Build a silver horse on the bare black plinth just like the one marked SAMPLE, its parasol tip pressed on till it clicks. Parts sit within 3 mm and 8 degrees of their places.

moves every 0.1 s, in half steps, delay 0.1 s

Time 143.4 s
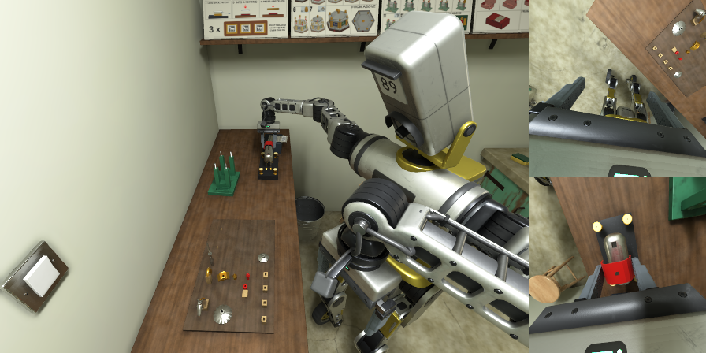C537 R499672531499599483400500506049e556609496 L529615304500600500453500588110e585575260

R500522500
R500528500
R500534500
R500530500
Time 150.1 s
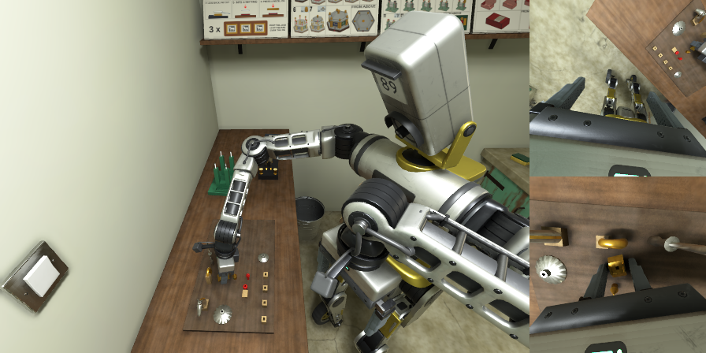C537 R456703368483598495474500597039e487616431 L529615304500600500453500588110e585575260

hold
R500500500500500500494
hold
R500500500500500500494
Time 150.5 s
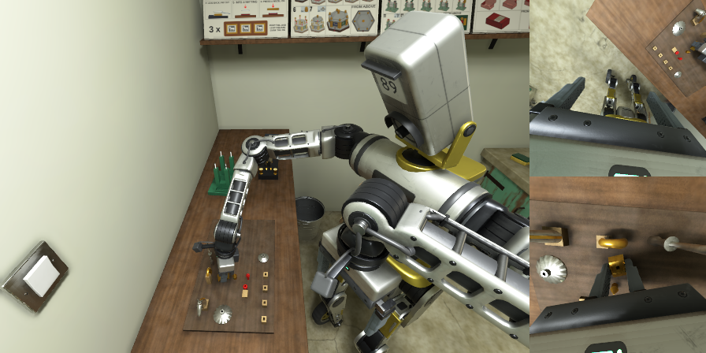C537 R456703368483598495474500597027e487616431 L529615304500600500453500588110e585575260

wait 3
R500500500500500500494
hold
hold
R501496498502498501500
R499488497
R499478497
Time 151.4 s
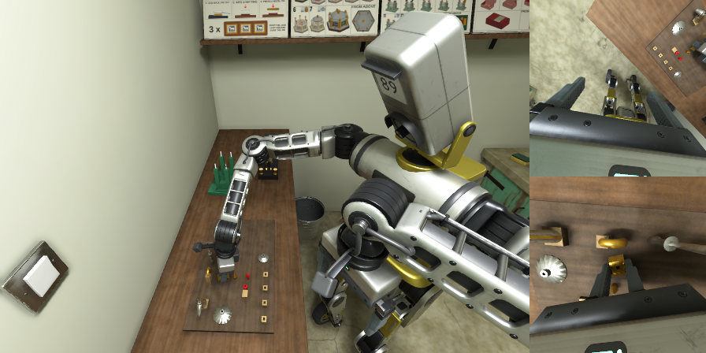C537 R456702368483598496474500597026e487616431 L529615304500600500453500588110e585575260

R501472503
R506464523
R511458550500504500500
R519458576
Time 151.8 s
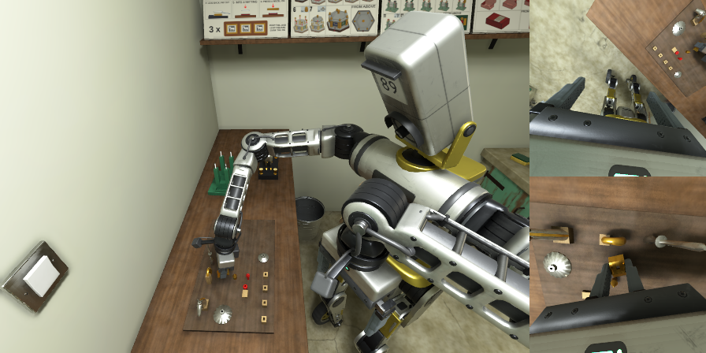C537 R456696370483598496474499596026e487613434 L529615303500600500453500588110e585575260

R522462591501504498500
R525468599501506498500
R525470599501506498500
R526472602500506500500
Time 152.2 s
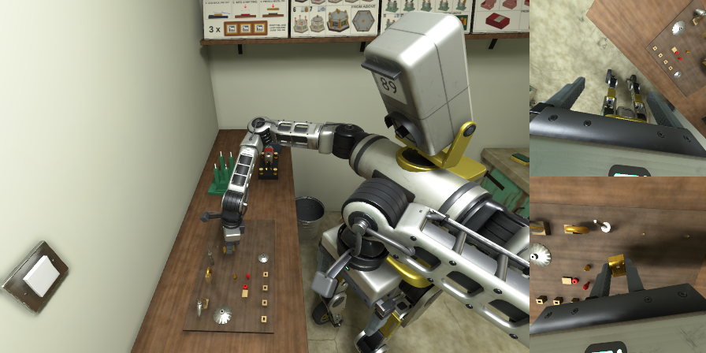C537 R461687389482598496477500597026e493607454 L529615304500600500453500588110e585575260

R524474601500506500500
R524476601501506498500
R524476601501506498500
R524478601500506500500
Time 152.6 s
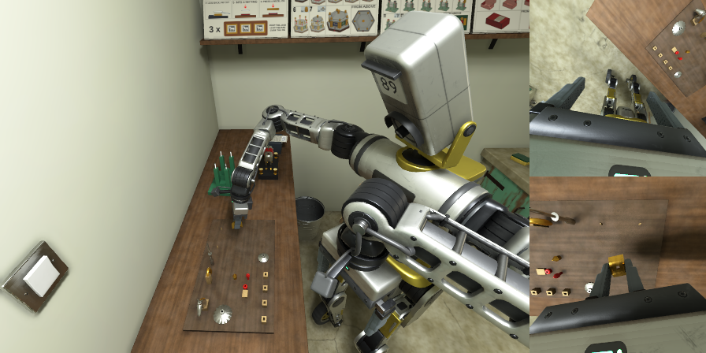C537 R467681411482598497482500598026e507605474 L529615304500600500453500588110e585575260

R526478602500506500500
R526478602501506498500e596506554
R524478601501506498500e595512547
R524480601500506500500e596516536
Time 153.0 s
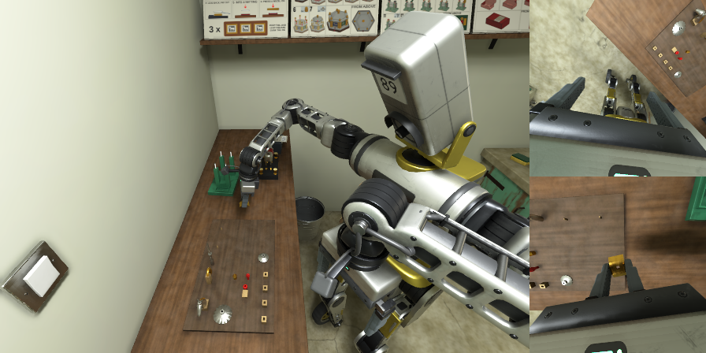C537 R472676434482598498486500599026e527606489 L529615304500600500453500588110e585575260

R524482601500506500500e593512528
R526482602500506500500
R525482604502506501500
R525482604503506499500
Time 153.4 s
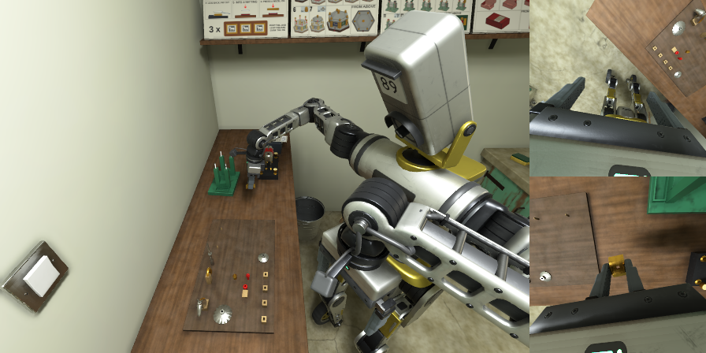C537 R478672457482598498491501600026e549608496 L529615304500600500453500588110e585574260

R523482603501506498500
R523484603500506500500e558506500
R525484604502506501500e555506498
R525484604502506501500e542506496
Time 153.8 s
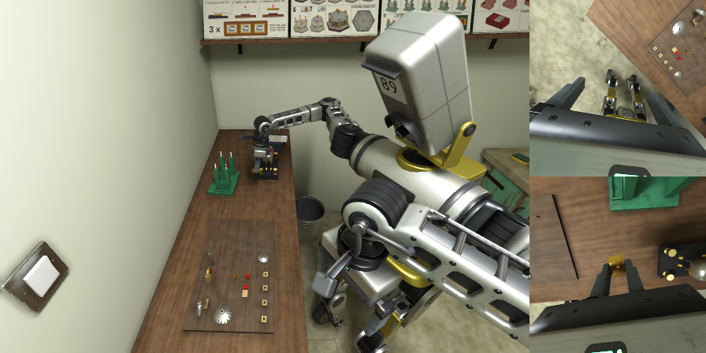C537 R484668480483598499495500600026e564609496 L529615304500600500453500588110e585575260

R525484604501506498500
R523486603500506500500
R525488604500506500500
R525488604502506501500e507502499
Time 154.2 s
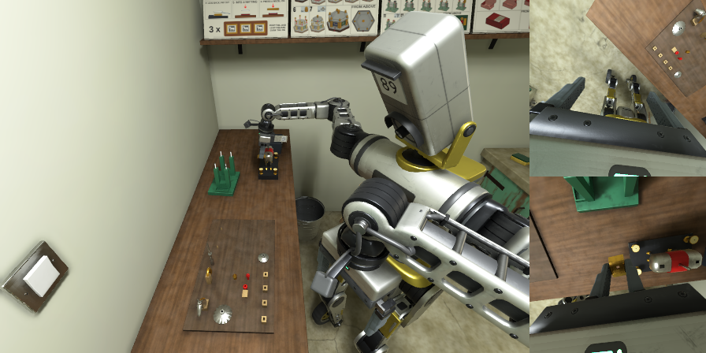C537 R490665502483598500500500600026e571609496 L529615304500600500453500588110e585575260

R524492601503506499500e500502500
R519496587503506499500e493500501
R517498571500504500500e491504500
R512504548500504500500
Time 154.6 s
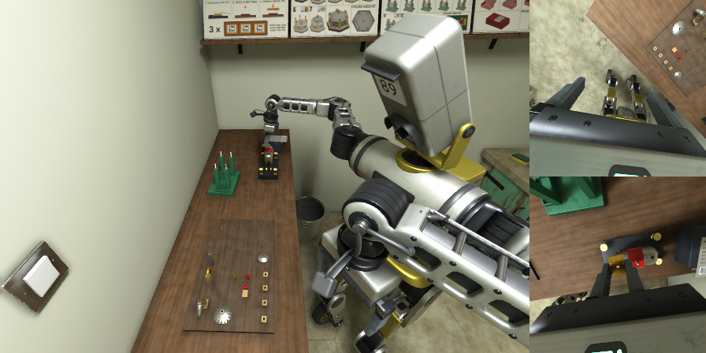C537 R495663524483599501504500600026e571609496 L529615304500600500453500588110e585575260

R506508528
R503504512
hold
R500500500
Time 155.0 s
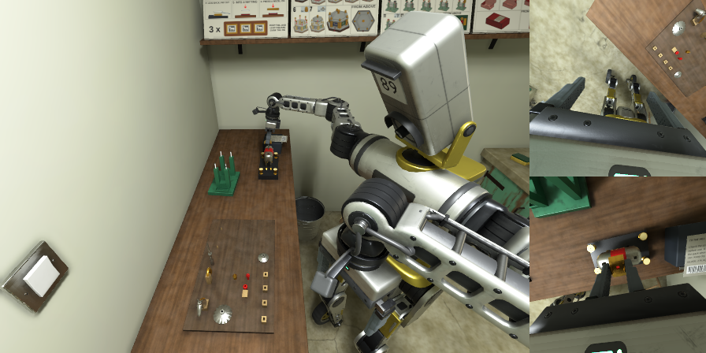C537 R497664531483598501506500600026e570610496 L529615304500600500453500588110e585575260

hold
R500502500
R503508499
R503514499
R503516499
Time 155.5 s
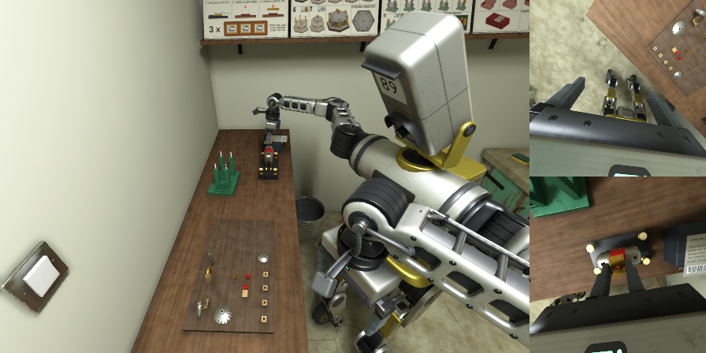C537 R498664531483599501506500600026e570610496 L529615304500600500453500588110e585575260

R502516501
R500518500
R500520500
R500526500
